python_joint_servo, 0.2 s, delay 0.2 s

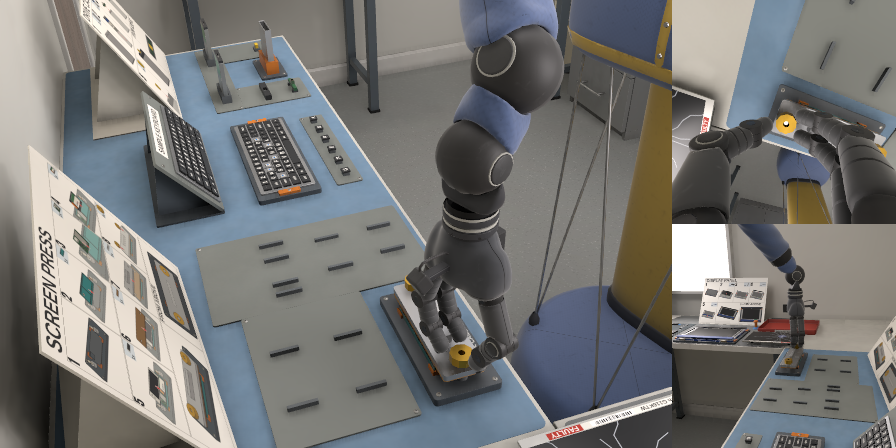R joints 113 -21 -137 71 -42 36 -85, 790 306 67, 0 -1 -100, 6 -100 1, 28, tips 0 -26 176, 15 24 178, -15 24 178. Torso joints 681. Camera 1212 802 703, -38 -73 -57, -86 50 -7
arm.servo_j([1.979, -0.360, -2.383, 1.244, -0.731, 0.635, -1.478])
arm.gripper.move(0.028)
arm.move_thumb(0.000, -0.026, 0.176)
arm.move_index(0.015, 0.024, 0.178)
arm.move_middle(-0.015, 0.024, 0.178)
torso.move(0.681)

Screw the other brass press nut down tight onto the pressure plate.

arm.servo_j([1.984, -0.361, -2.390, 1.250, -0.718, 0.643, -2.118])
